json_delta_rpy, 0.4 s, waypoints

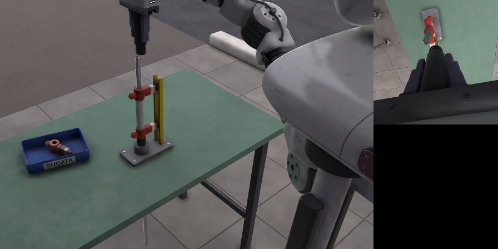R 822 95 399, 0 0 -100, 98 18 0, 33. Base. Camera -148 583 871, 68 -45 -58, -54 -84 3

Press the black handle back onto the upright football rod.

{"arm": {"position": {"x": -18.3, "y": 20.1, "z": 12.1}, "rotation": {"roll": 0.1, "pitch": 0.2, "yaw": 0.0}, "grip": 0.00}}
